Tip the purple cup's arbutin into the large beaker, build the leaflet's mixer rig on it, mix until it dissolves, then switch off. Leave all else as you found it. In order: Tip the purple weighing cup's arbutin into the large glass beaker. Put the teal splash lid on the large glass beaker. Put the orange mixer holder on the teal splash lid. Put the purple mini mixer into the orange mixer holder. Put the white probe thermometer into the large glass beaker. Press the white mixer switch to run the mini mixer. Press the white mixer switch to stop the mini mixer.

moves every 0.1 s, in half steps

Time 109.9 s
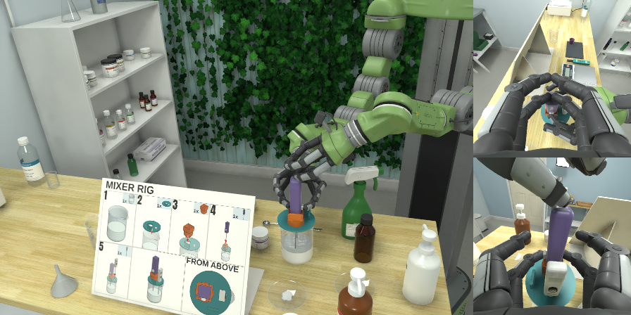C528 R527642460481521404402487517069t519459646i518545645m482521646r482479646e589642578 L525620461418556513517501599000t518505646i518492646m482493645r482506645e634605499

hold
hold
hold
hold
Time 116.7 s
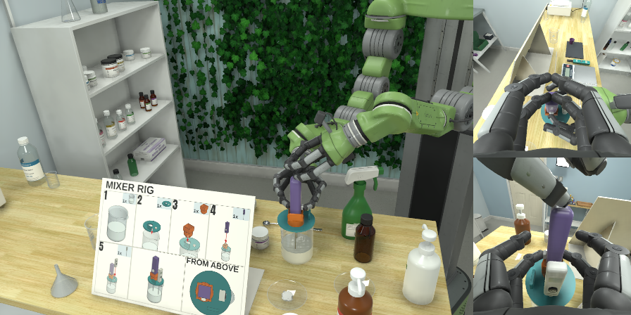C528 R527642460481521404402487517069t519459646i518545645m482521646r482479646e589642578 L525620461418556513517501599000t518505646i518492646m482493645r482506645e634605499

hold
hold
hold
hold
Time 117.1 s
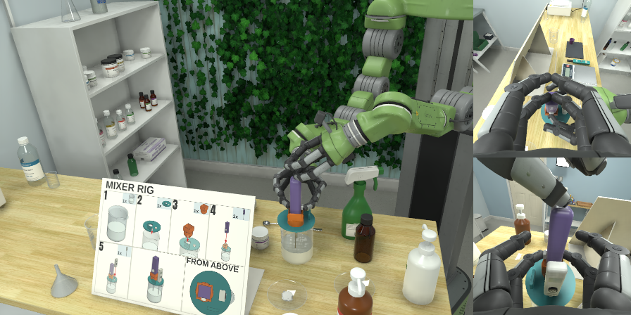C528 R527642460481521404402487517069t519459646i518545645m482521646r482479646e589642578 L525620461418556513517501599000t518505646i518492646m482493645r482506645e634605499

hold
hold
hold
hold
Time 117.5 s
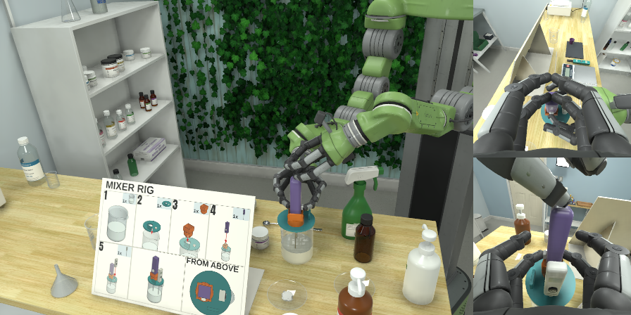C528 R527642460481521404402487517069t519459646i518545645m482521646r482479646e589642578 L525620461418556513517501599000t518505646i518492646m482493645r482506645e634605499

hold
hold
hold
hold
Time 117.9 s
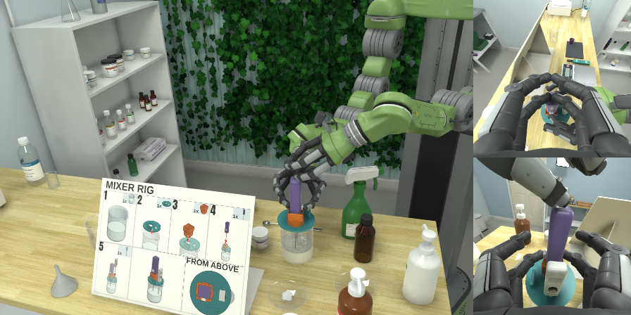C528 R527642460481521404402487517069t519459646i518545645m482521646r482479646e589642578 L525620461418556513517501599000t518505646i518492646m482493645r482506645e634605499

hold
hold
hold
hold
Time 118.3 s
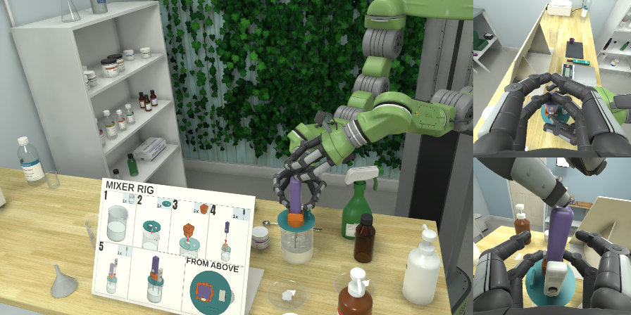C528 R527642460481521404402487517069t519459646i518545645m482521646r482479646e589642578 L525620461418556513517501599000t518505646i518492646m482493645r482506645e634605499

hold
hold
hold
hold
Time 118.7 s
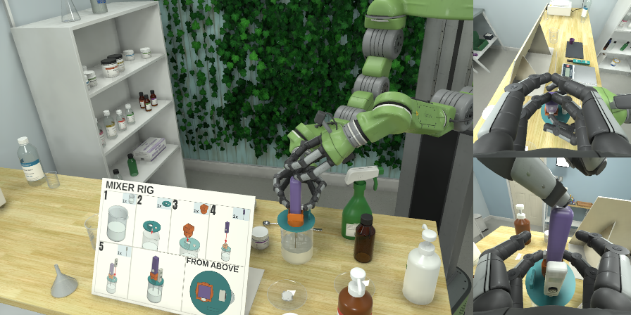C528 R527642460481521404402487517069t519459646i518545645m482521646r482479646e589642578 L525620461418556513517501599000t518505646i518492646m482493645r482506645e634605499

hold
hold
Lt500497499
hold
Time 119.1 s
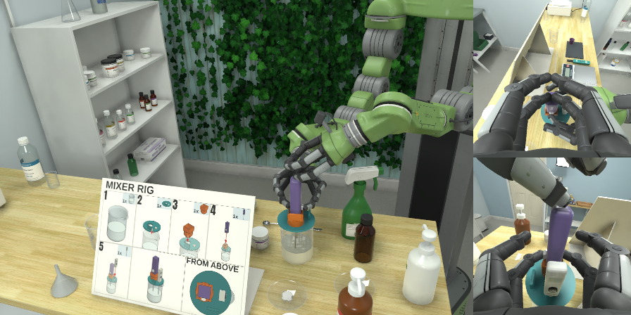C528 R527642460481521404402487517069t519459646i518545645m482521646r482479646e589642578 L525620461418556513517501599000t518505646i518492646m482493645r482506645e634605499

hold
hold
hold
hold
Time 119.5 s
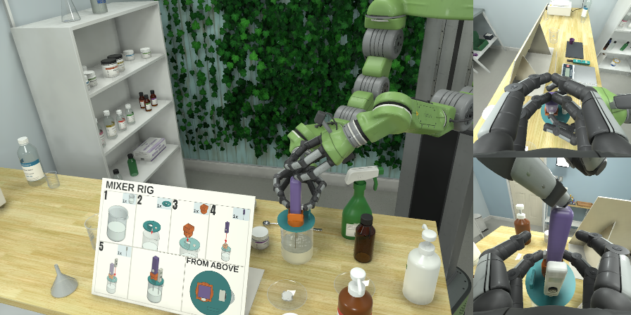C528 R527642460481521404402487517069t519459646i518545645m482521646r482479646e589642578 L525620461418556513517501599000t518505646i518492646m482493645r482506645e634605499

hold
hold
hold
hold
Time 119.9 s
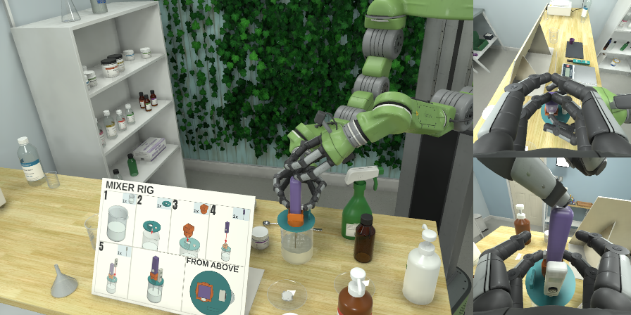C528 R527642460481521404402487517069t519459646i518545645m482521646r482479646e589642578 L525620461418556513517501599000t518505646i518492646m482493645r482506645e634605499

hold
hold
hold
hold
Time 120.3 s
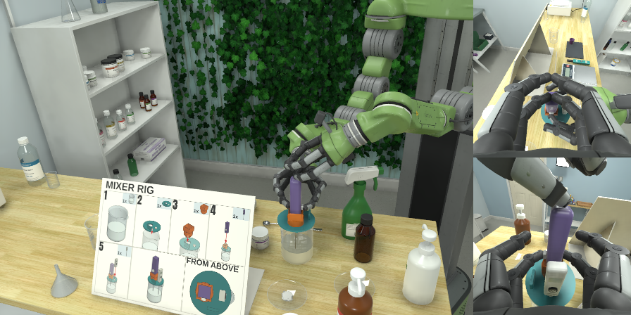C528 R527642460481521404402487517069t519459646i518545645m482521646r482479646e589642578 L525620461418556513517501599000t518505646i518492646m482493645r482506645e634605499

Lt500498499
hold
hold
hold
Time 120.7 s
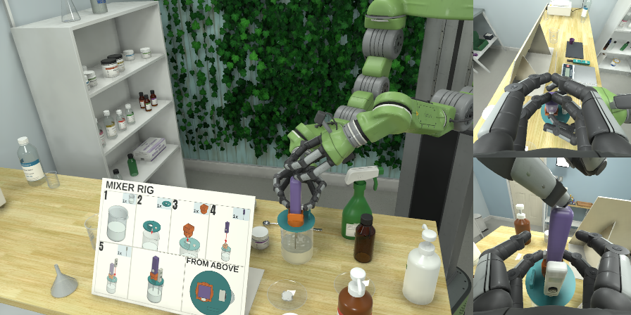C528 R527642460481521404402487517069t519459646i518545645m482521646r482479646e589642578 L525620461418556513517501599000t518505646i518492646m482493645r482506645e634605499

hold
hold
hold
hold
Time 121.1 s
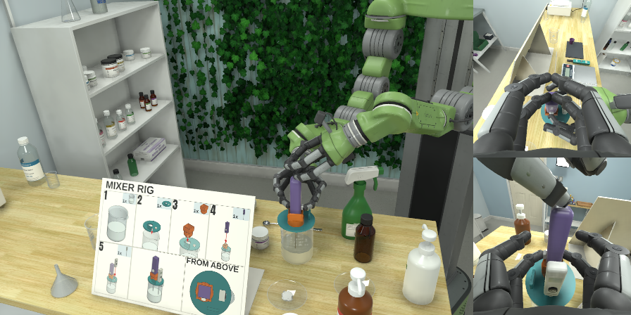C528 R527642460481521404402487517069t519459646i518545645m482521646r482479646e589642578 L525620461418556513517501599000t518505646i518492646m482493645r482506645e634605499

hold
hold
hold
hold
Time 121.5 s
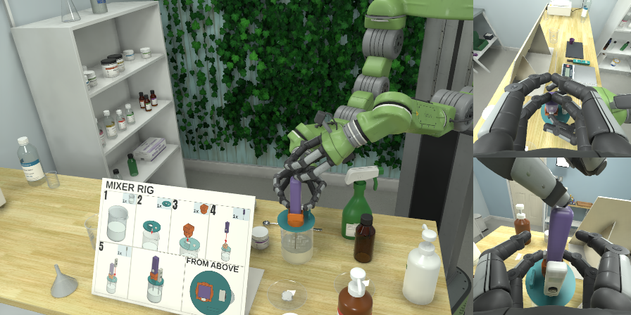C528 R527642460481521404402487517069t519459646i518545645m482521646r482479646e589642578 L525620461418556513517501599000t518505646i518492646m482493645r482506645e634605499

hold
hold
hold
Lr500498500
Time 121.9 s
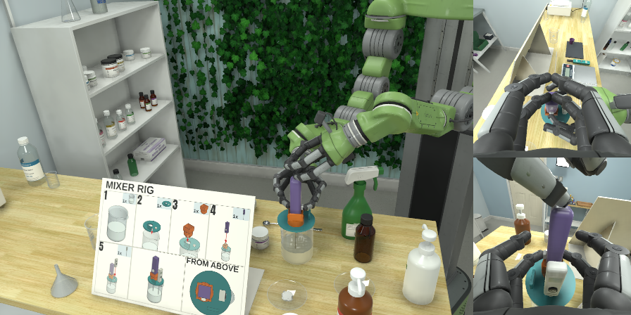C528 R527642460481521404402487517069t519459646i518545645m482521646r482479646e589642578 L525620461418556513517501599000t518505646i518492646m482493645r482506645e634605499

hold
hold
hold
Lt500497499
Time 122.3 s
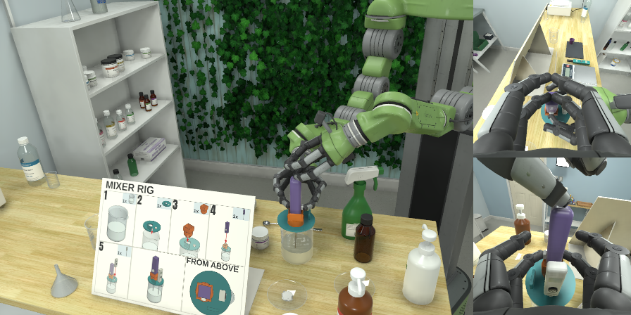C528 R527642460481521404402487517069t519459646i518545645m482521646r482479646e589642578 L525620461418556513517501599000t518505646i518492646m482493645r482506645e634605499

hold
hold
hold
hold
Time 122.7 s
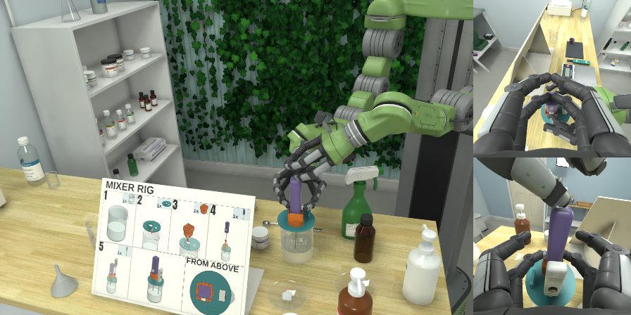C528 R527642460481521404402487517069t519459646i518545645m482521646r482479646e589642578 L525620461418556513517501599000t518504646i518492646m482493645r482506645e634605499

hold
hold
hold
hold
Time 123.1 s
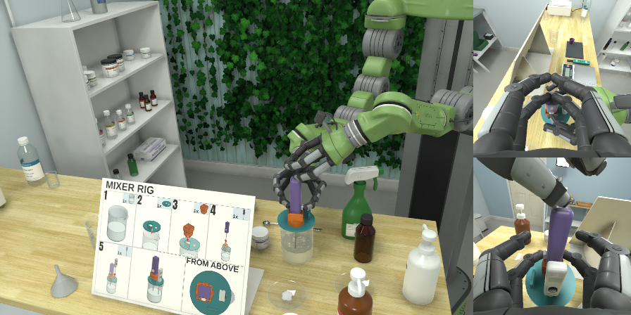C528 R527642460481521404402487517069t519459646i518545645m482521646r482479646e589642578 L525620461418556513517501599000t518504646i518492646m482493645r482506645e634605499

hold
hold
hold
hold
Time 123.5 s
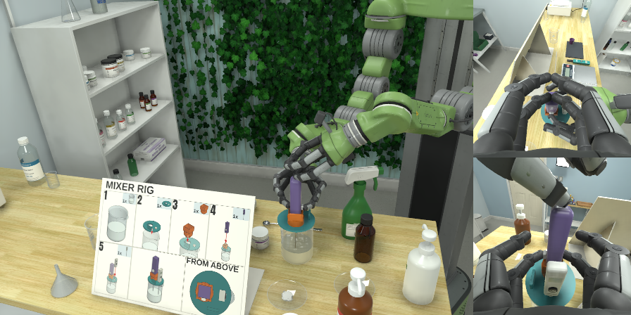C528 R527642460481521404402487517069t519459646i518545645m482521646r482479646e589642578 L525620461418556513517501599000t518504646i518492646m482493645r482506645e634605499

hold
Lt500498499
hold
hold
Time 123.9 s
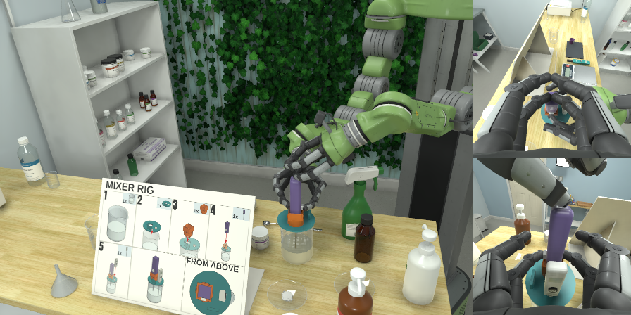C528 R527642460481521404402487517069t519459646i518545645m482521646r482479646e589642578 L525620461418556513517501599000t518505646i518492646m482493645r482506645e634605499

hold
hold
hold
hold
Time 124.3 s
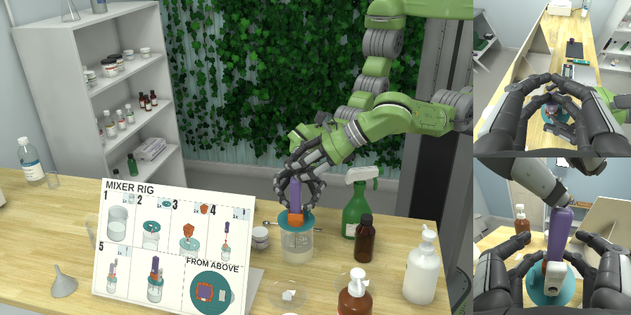C528 R527642460481521404402487517069t519459646i518545645m482521646r482479646e589642578 L525620461418556513517501599000t518505646i518492646m482493645r482506645e634605499

hold
hold
hold
hold
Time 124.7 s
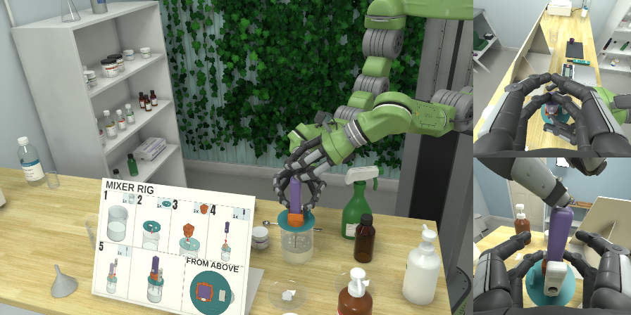C528 R527642460481521404402487517069t519459646i518545645m482521646r482479646e589642578 L525620461418556513517501599000t518505646i518492646m482493645r482506645e634605499

hold
hold
hold
hold
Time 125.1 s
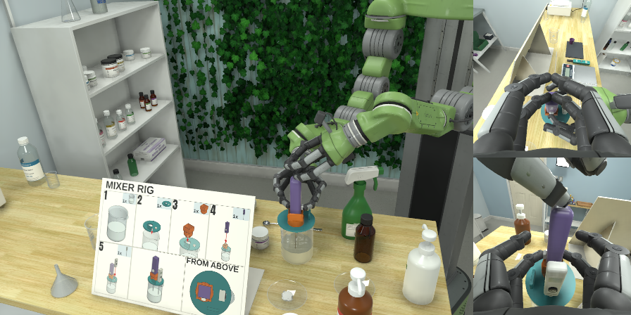C528 R527642460481521404402487517069t519459646i518545645m482521646r482479646e589642578 L525620461418556513517501599000t518505646i518492646m482493645r482506645e634605499

hold
hold
hold
hold
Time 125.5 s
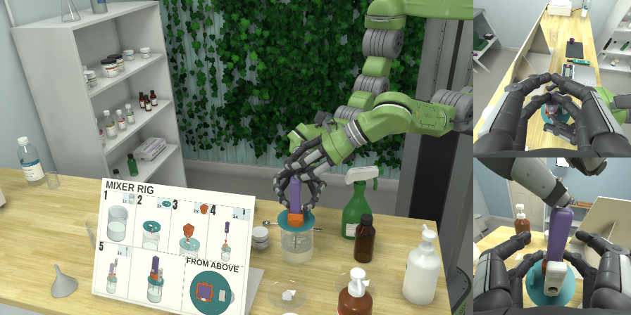C528 R527642460481521404402487517069t519459646i518545645m482521646r482479646e589642578 L525620461418556513517501599000t518505646i518492646m482493645r482506645e634605499

hold
hold
hold
hold
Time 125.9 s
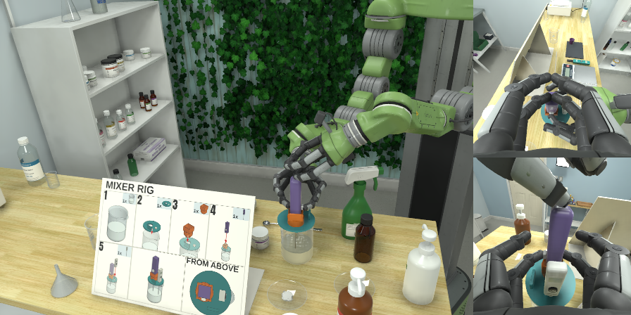C528 R527642460481521404402487517069t519459646i518545645m482521646r482479646e589642578 L525620461418556513517501599000t518505646i518492646m482493645r482506645e634605499

hold
hold
hold
hold
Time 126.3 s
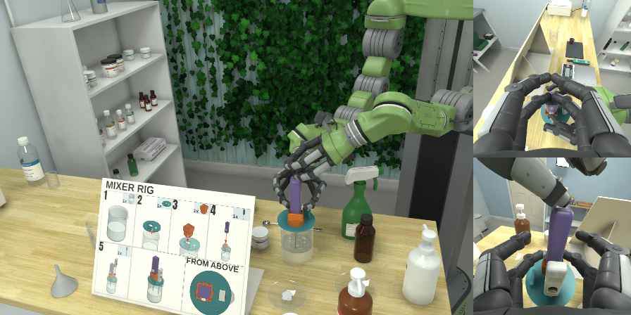C528 R527642460481521404402487517069t519459646i518545645m482521646r482479646e589642578 L525620461418556513517501599000t518505646i518492646m482493645r482506645e634605499

hold
hold
hold
hold
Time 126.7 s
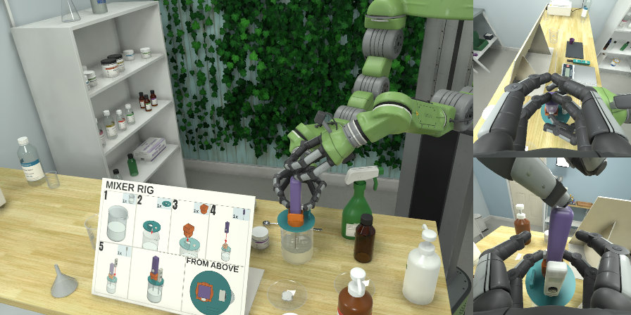C528 R527642460481521404402487517069t519459646i518545645m482521646r482479646e589642578 L525620461418556513517501599000t518505646i518492646m482493645r482506645e634605499

hold
hold
hold
Lm500502500
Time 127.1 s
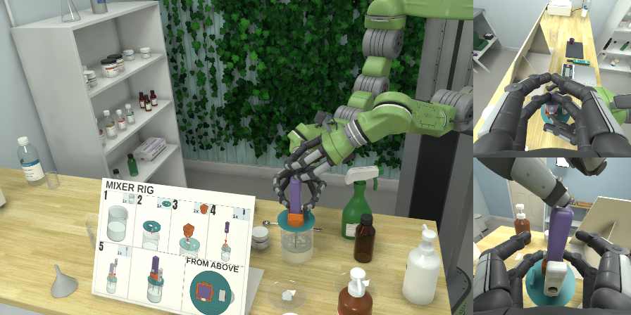C528 R527642460481521404402487517069t519459646i518545645m482521646r482479646e589642578 L525620461418556513517501599000t518505646i518492646m482493645r482506645e634605499

hold
hold
Li500504498
hold
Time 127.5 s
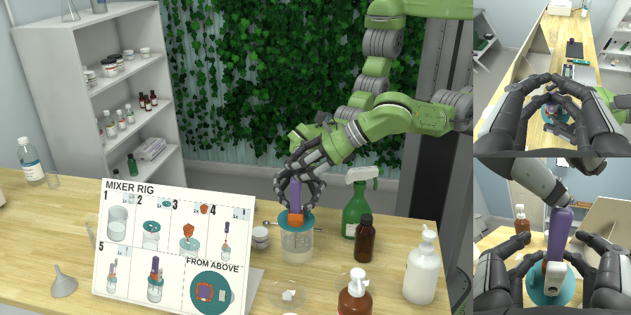C528 R527642460481521404402487517069t519459646i518545645m482521646r482479646e589642578 L525620461418556513516501599000t518505646i518492646m482493645r482506645e634605499

hold
hold
hold
hold
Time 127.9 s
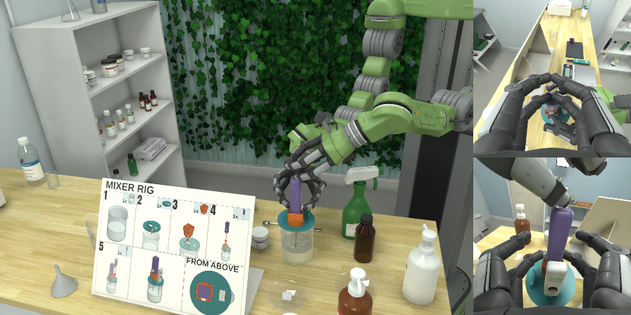C528 R527642460481521404402487517069t519459646i518545645m482521646r482479646e589642578 L525620461418556513516501599000t518505646i518492646m482493645r482506645e634605499

hold
hold
hold
hold
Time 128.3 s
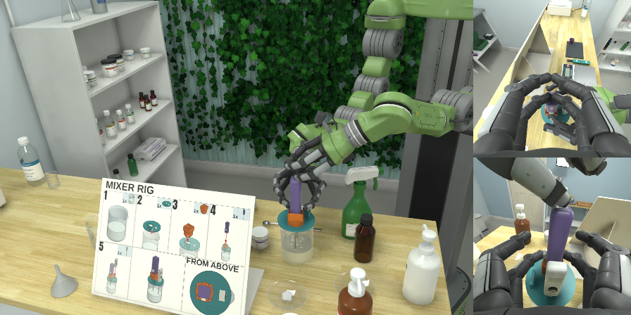C528 R527642460481521404402487517069t519459646i518545645m482521646r482479646e589642578 L525620461418556513516501599000t518505646i518492646m482493645r482506645e634605499

hold
hold
R498500502499500496500
R496498501497500488500
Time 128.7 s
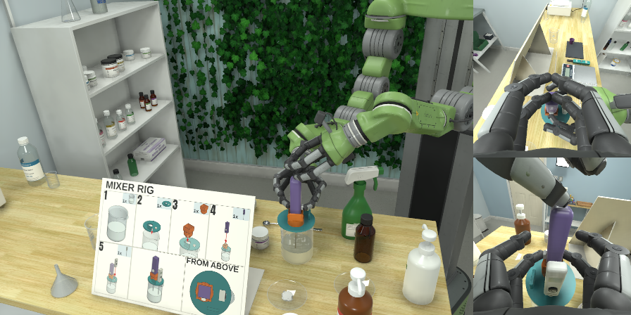C528 R527642460481521404402488517069t519459646i518545645m482521646r482479646e589642578 L525620461418556513517501599000t518505646i518492646m482493645r482506645e634605499

R496498501498500482500 Li500503499
R496496501497500478500
R496496501497500478500
R496496501497500476500
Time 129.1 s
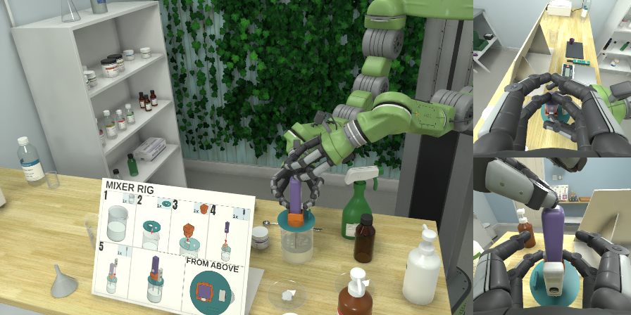C528 R527642460484521403401503517069t519459646i518545645m482521645r482479646e587641577 L525620461418556513517501599000t518505646i518492646m482493645r482506645e634605499

R494496501497500476500
R495496503497500476500
R497498503496500481500
R496498501497500486500
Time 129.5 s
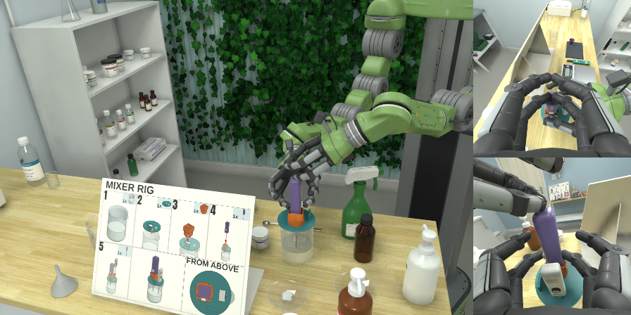C528 R526641460488520403403518516069t519459646i518545645m482521645r482479646e586639577 L525620461418556513517501599000t518505646i518492646m482493645r482506645e634605499

R498498500499502494500 Lm500502499
R500498502500502502500
R502500502501500506500
R502500500501500506500
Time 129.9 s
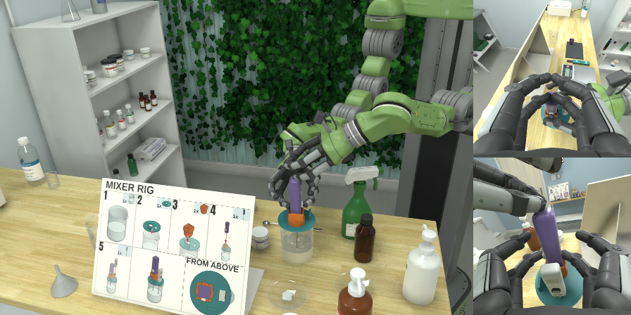C528 R526641460487520403403517517069t519459646i518545645m482521645r482478646e586640577 L525620461418556513517501599000t518505646i518492646m482493645r482506645e634605499

R500500500501500504500
hold
hold
hold
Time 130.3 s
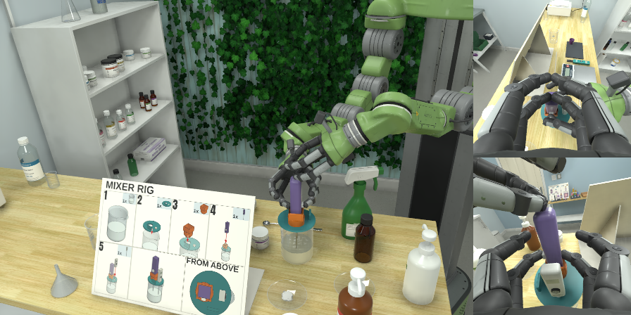C528 R526641460487520403402515517069t519459646i518545645m482521645r482478646e586640577 L525620461418556513517501599000t518505646i518492646m482493645r482506645e634605499

hold
hold
Ri500499500m500459476r500542476
Rm500501499r500500499
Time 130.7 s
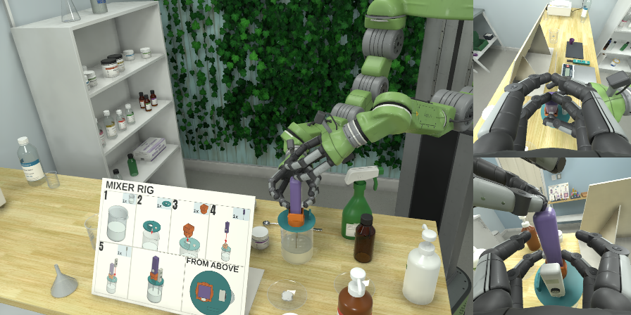C528 R526641460487520403402515517069t519459646i518545645m482521645r482478646e586640577 L525620461418556513517501599000t518505646i518492646m482493645r482506645e634605499

Rm500514501r500486501
Rr500486501 Lr500499500
Rt500500499m500515500r500485500
Rt500498500i500500501m500513500r500488499
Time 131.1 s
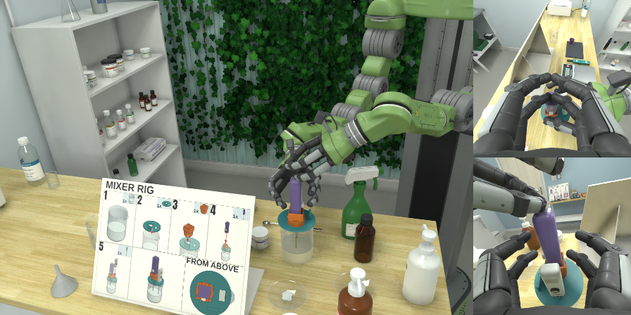C528 R526641460487520403403515517069t519459646i518544645m482534646r482465647e586640577 L525620461418556513516501599000t518505646i518492646m482493645r482506645e634605499

Rt500497500m500507500r500494499
Ri500500502m500502501r500499500
Ri500500501
hold
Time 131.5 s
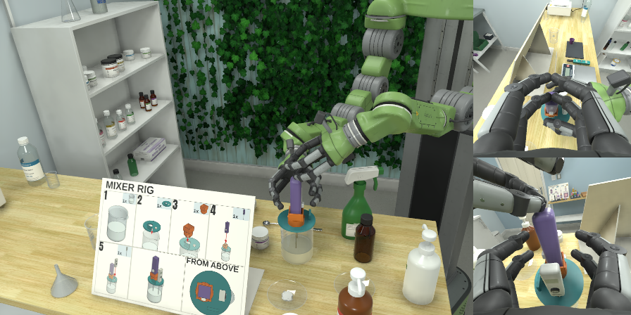C528 R526641460487520403403515517072t519457646i518544646m482540647r482459646e586640577 L525620461418556513516501599000t518505646i518492646m482493645r482506645e634605499

Rr500501500
Rt500499500
hold
R501500504 L500522500m500502500
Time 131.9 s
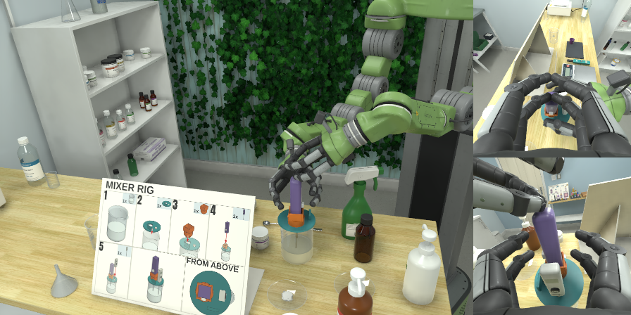C528 R526641460487520403403515517073t519456646i518544646m482540647r482460646e586640577 L525620461418556513516501599000t518505646i518492646m482493645r482506645e634605499

R503496520 L500510500t500507500i500495500m500493502r500508502
R505494538 L502492502t500523501i500480501m500476503r500525503
R507490550 L507472503t500532501i500471501m500465502r500536502
R509488557 L516450507t500526500i500475501m500469501r500531501
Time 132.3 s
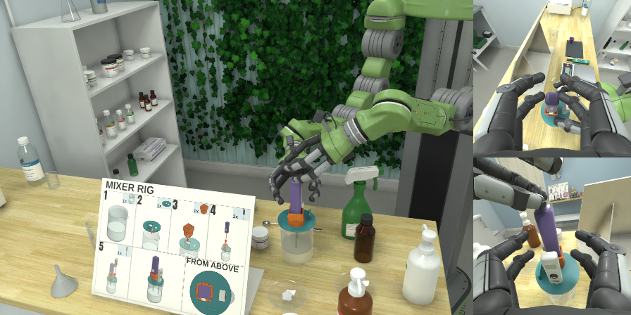C528 R527641467486521403403515517073t519456646i518544646m482540647r482460646e589643582 L525618460419557514517500599034t518526647i518476647m482474647r482526647e634603499

R513480565500500502500 L537432510i500485499m500484499r500516499
R515474566505498503500 L557428514t500504499i500494499m500495499r500505499
R520458567512496508500e508504525 L562428512m500500499r500500499
R522444567517494511500e500496518 L558436511m500502500r500499500
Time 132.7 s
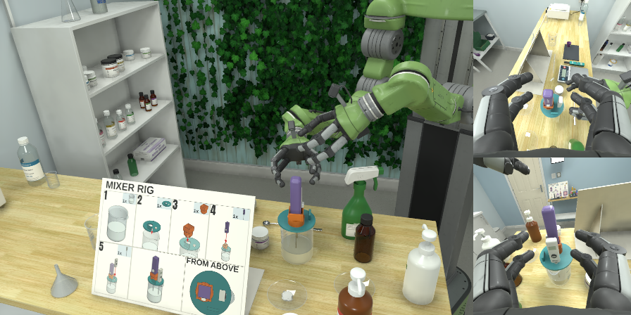C528 R529635481487524404402512517073t519456646i518544646m482540647r482460646e592646590 L534603462419557513516500599062t518539646i518461647m482459646r482541646e639600500

R521438565519494512500 L543450507r500498500
R519442557519496512500 L528466506
R514454544517496511500 L515484503m500501500
R511466530512496508500 L507494503i500501500r500499500
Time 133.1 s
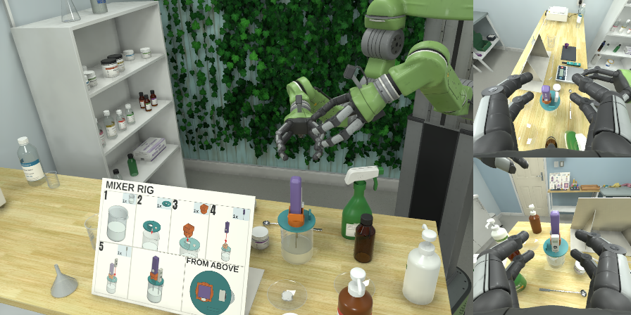C528 R533624493487535407401502515073t519456646i518544646m482540647r482460646e592643592 L541596463419557513516500599062t518539646i518461646m482460647r482540646e642597500

R508482517 Lm500501500
Lt500499500r500499500
Lm500501500r500499500
Lm500501500
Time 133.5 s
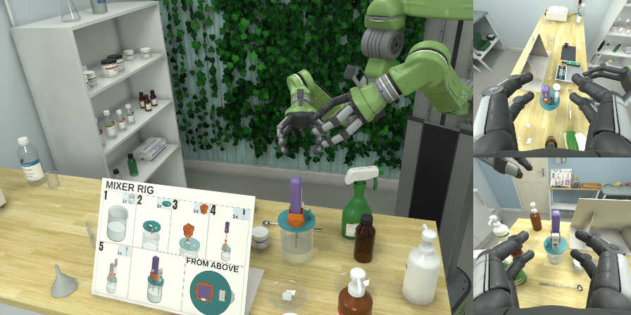C528 R534622494487537408401500514073t519456646i518544646m482540647r482460646e592642592 L541596463419557514517500599061t518538646i518462647m482461647r482539646e642597500

hold
hold
hold
R503498503
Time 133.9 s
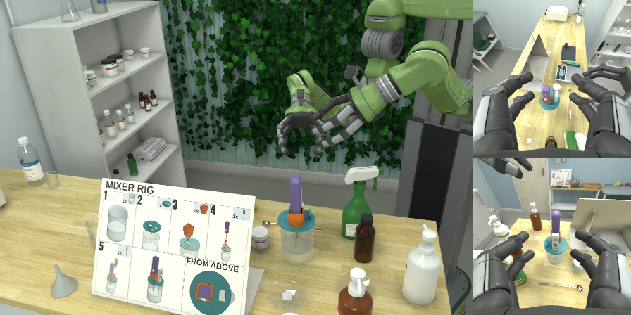C528 R534622494487537408401500514073t519456646i518544646m482540647r482460646e592642592 L541596463419557514517500599060t518538646i518462647m482462647r482539647e642597500

hold
hold
R502498502
hold
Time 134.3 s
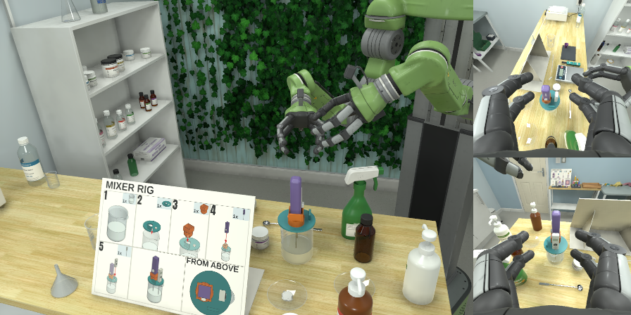C528 R534622495487537408401500514073t519456646i518544646m482540647r482460646e592642593 L541596463419557514517500599060t518538646i518462647m482462647r482539647e642597500

hold
hold
hold
hold
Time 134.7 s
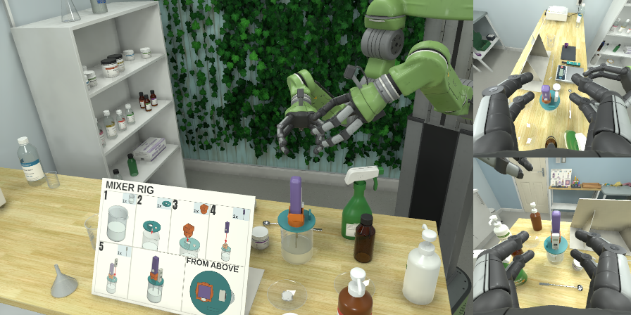C528 R534622495487537408401500514073t519456646i518544646m482540647r482460646e592642593 L541596463419557514517500599060t518538646i518462647m482462647r482539647e642597500

hold
hold
hold
hold
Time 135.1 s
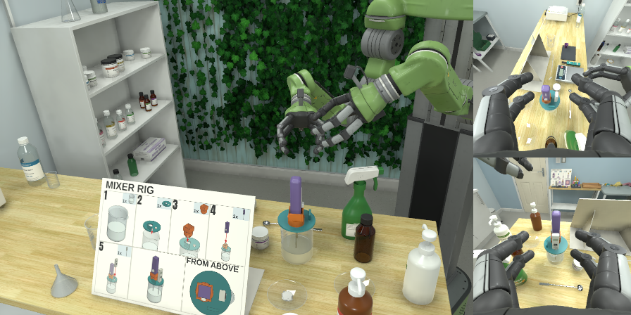C528 R534622495487537408401500514073t519456646i518544646m482540647r482460646e592642593 L541596463419557514517500599060t518538646i518462647m482462647r482539647e642597500

hold
hold
hold
